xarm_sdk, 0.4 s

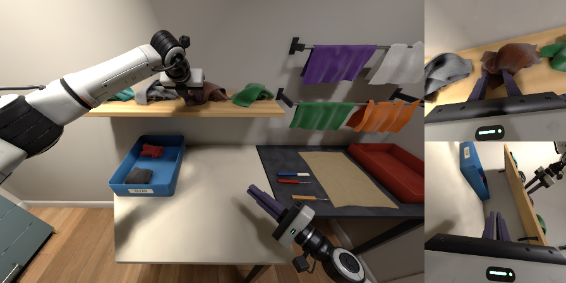R 440 -139 145, 78 63 0, 24 -30 92, 7. L 724 78 360, 70 -9 -70, -12 -99 1, 42. Base. Head 0 38. Camera 156 0 577, 79 0 -61, 0 -100 0
right.set_servo_cartesian([439.8, -139.3, 144.5, 90.1, -22.5, 128.9])
right.set_gripper_position(44)
left.set_servo_cartesian([724.4, 78.2, 360.2, 179.6, -45.2, -6.4])
left.set_gripper_position(277)
base.move(0.0, 0.0, 0.0)
head.move(-0.1, 37.8)

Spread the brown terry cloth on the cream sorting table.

right.set_servo_cartesian([440.3, -139.4, 144.1, 90.2, -22.5, 128.9])
right.set_gripper_position(55)
left.set_servo_cartesian([725.3, 78.3, 352.9, 179.6, -44.9, -6.3])
